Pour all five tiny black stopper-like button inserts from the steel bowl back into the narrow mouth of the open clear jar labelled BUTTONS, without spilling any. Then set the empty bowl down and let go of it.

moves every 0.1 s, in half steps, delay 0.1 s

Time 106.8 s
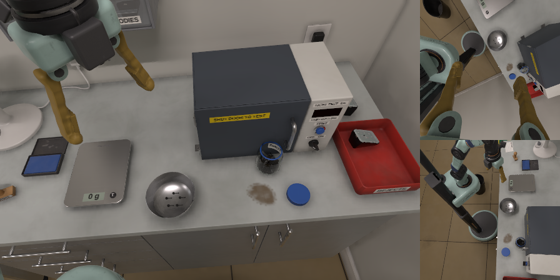C555 R463561305500600500566500575100e451530264

hold
R500504500
R500512500e500512500
R500524500e500528502
R500536500e500540500
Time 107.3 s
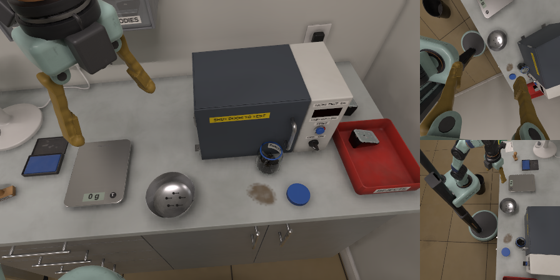C555 R463563305500600500566500575100e451533264

R500546500e498540496
R500554500e497538490
R500548500e499538494
R500542500e500540498
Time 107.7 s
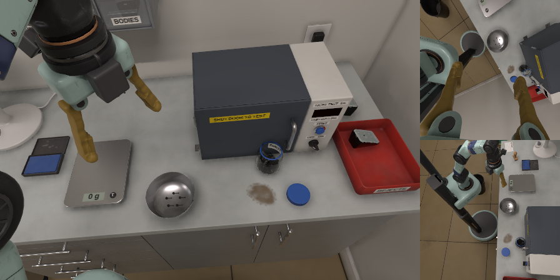C555 R463574305500600500566500575100e450541263

R500540500e500540500
R500542500e500540498
R500538500e500542500
R500538500e500542502
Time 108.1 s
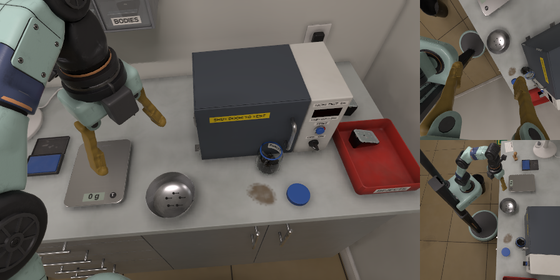C555 R463582305500600500566500575100e450547263

R500540500e500542500
R500542500e500542500
R500542500e500542500
R500540500e500542500
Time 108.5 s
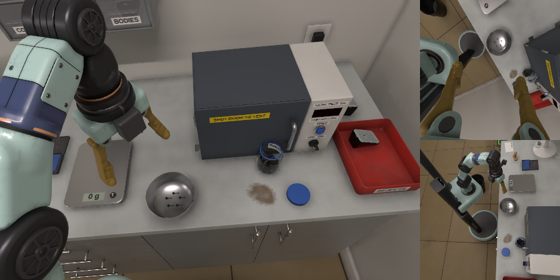C555 R463592305500600500566500575100e450559263

R500540500e500542500
R500542500e500542500
R500538500e502544504
R500526500e503546510
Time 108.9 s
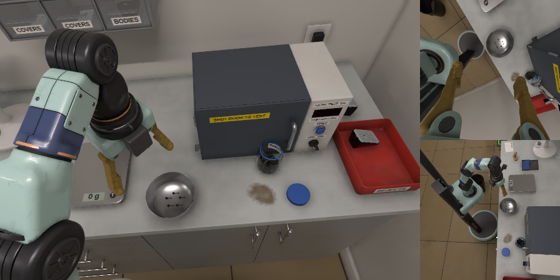C555 R463600305500600500566500575100e450568263

R500514500e503528508
hold
hold
hold
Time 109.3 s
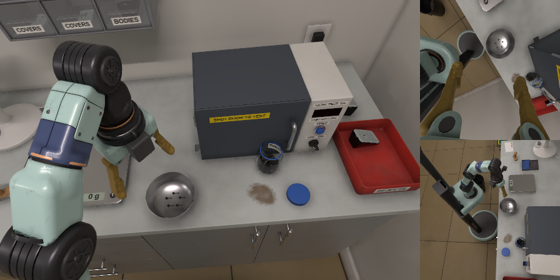C555 R463602305500600500566500575100e451571264

hold
R518510504502506502500
R539520509506512505500
R565532515511520505500
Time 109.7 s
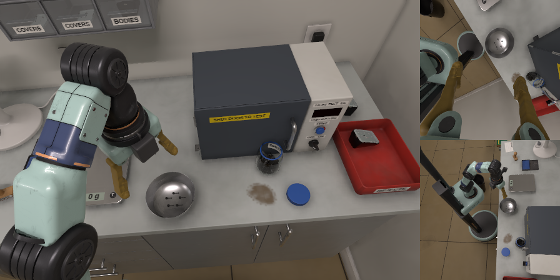C555 R467604306498600502569500573100e452571264

R582540520515524506500
R590544522520526504500
R592546525522528503500
R590546524524528501500
